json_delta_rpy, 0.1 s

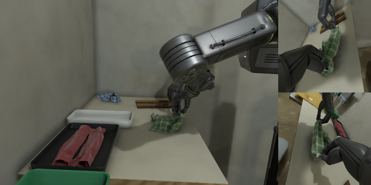R 378 -165 80, 0 0 -100, 37 93 0, 0, tips 13 38 102, 19 47 105, 4 47 105, -11 42 103, -24 44 92. L 337 12 80, 0 0 -100, -80 60 0, 0, tips 13 -38 102, 17 -49 105, 4 -48 104, -11 -45 103, -23 -46 92. Base. Camera 286 868 373, 27 -93 -24, -96 -28 2

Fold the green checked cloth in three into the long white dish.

{"right": {"position": {"x": -6.6, "y": -0.9, "z": -5.0}, "rotation": {"roll": 0.2, "pitch": 0.0, "yaw": -0.6}}, "left": {"position": {"x": -6.3, "y": -1.0, "z": -5.3}, "rotation": {"roll": 0.0, "pitch": 0.0, "yaw": -0.5}}}
